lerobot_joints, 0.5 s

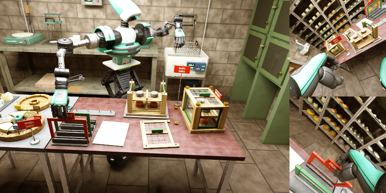R joints 67 90 -74 67 82 -45 20, 436 -716 188, 0 -1 -100, 81 -59 0, 4, tips 15 36 124, 21 55 126, 4 53 125, -13 51 122, -28 51 109. L joints 116 104 -82 132 110 -79 -5, 323 306 384, 0 0 -100, -79 61 0, 32, tips 15 -24 124, 21 -70 125, 4 -70 125, -13 -71 122, -28 -73 109. Torso joints 322. Base. Camera 1325 -1009 766, -63 61 -47, 68 73 3
{"right_j1.pos": 66.8, "right_j2.pos": 89.6, "right_j3.pos": -74.3, "right_j4.pos": 67.4, "right_j5.pos": 81.6, "right_j6.pos": -44.7, "right_j7.pos": 19.6, "right_grip.pos": 4, "right_thumb_x.pos": 15.5, "right_thumb_y.pos": 35.7, "right_thumb_z.pos": 124.0, "right_index_x.pos": 20.8, "right_index_y.pos": 55.0, "right_index_z.pos": 125.7, "right_middle_x.pos": 4.3, "right_middle_y.pos": 53.5, "right_middle_z.pos": 125.0, "right_ring_x.pos": -12.7, "right_ring_y.pos": 50.5, "right_ring_z.pos": 122.1, "right_little_x.pos": -28.1, "right_little_y.pos": 51.4, "right_little_z.pos": 109.4, "left_j1.pos": 115.6, "left_j2.pos": 103.7, "left_j3.pos": -82.4, "left_j4.pos": 132.1, "left_j5.pos": 110.3, "left_j6.pos": -78.6, "left_j7.pos": -5.2, "left_grip.pos": 33, "left_thumb_x.pos": 14.9, "left_thumb_y.pos": -23.5, "left_thumb_z.pos": 124.4, "left_index_x.pos": 21.3, "left_index_y.pos": -70.2, "left_index_z.pos": 125.2, "left_middle_x.pos": 4.3, "left_middle_y.pos": -70.1, "left_middle_z.pos": 125.5, "left_ring_x.pos": -12.6, "left_ring_y.pos": -70.7, "left_ring_z.pos": 121.8, "left_little_x.pos": -27.6, "left_little_y.pos": -72.6, "left_little_z.pos": 109.2, "t1.pos": 321.7, "forward.pos": 0.0, "left.pos": 0.0, "turn_left.pos": 0.0}

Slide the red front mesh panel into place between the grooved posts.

{"right_j1.pos": 70.5, "right_j2.pos": 91.2, "right_j3.pos": -69.0, "right_j4.pos": 70.1, "right_j5.pos": 79.0, "right_j6.pos": -53.3, "right_j7.pos": 19.3, "right_grip.pos": 0, "right_thumb_x.pos": 16.3, "right_thumb_y.pos": 49.0, "right_thumb_z.pos": 119.6, "right_index_x.pos": 20.9, "right_index_y.pos": 46.1, "right_index_z.pos": 122.7, "right_middle_x.pos": 4.4, "right_middle_y.pos": 50.3, "right_middle_z.pos": 124.0, "right_ring_x.pos": -12.4, "right_ring_y.pos": 48.0, "right_ring_z.pos": 120.6, "right_little_x.pos": -27.5, "right_little_y.pos": 50.9, "right_little_z.pos": 109.4, "left_j1.pos": 115.6, "left_j2.pos": 103.8, "left_j3.pos": -82.4, "left_j4.pos": 132.1, "left_j5.pos": 110.4, "left_j6.pos": -78.6, "left_j7.pos": -5.2, "left_grip.pos": 33, "left_thumb_x.pos": 14.8, "left_thumb_y.pos": -23.7, "left_thumb_z.pos": 124.3, "left_index_x.pos": 21.3, "left_index_y.pos": -71.0, "left_index_z.pos": 125.0, "left_middle_x.pos": 4.3, "left_middle_y.pos": -70.2, "left_middle_z.pos": 125.5, "left_ring_x.pos": -12.6, "left_ring_y.pos": -70.5, "left_ring_z.pos": 121.7, "left_little_x.pos": -27.8, "left_little_y.pos": -72.0, "left_little_z.pos": 109.2, "t1.pos": 321.8, "forward.pos": 0.1, "left.pos": 0.0, "turn_left.pos": 0.0}
